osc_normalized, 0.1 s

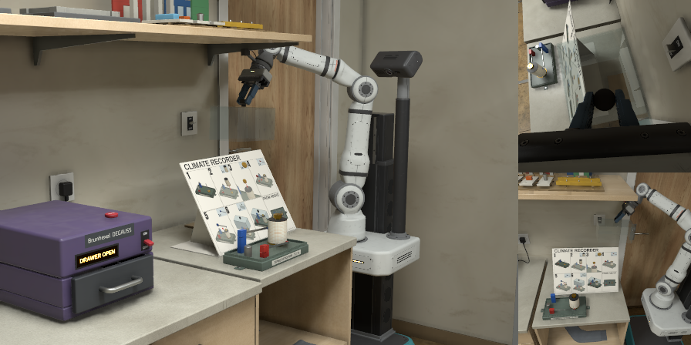R 397 -224 432, 60 -5 -80, -11 -99 -3, 29. Camera 2297 1236 555, -80 -58 -15, -59 81 0

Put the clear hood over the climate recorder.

[-0.011, 0.108, 0.017, 0.014, 0.015, -0.001, 1.00]
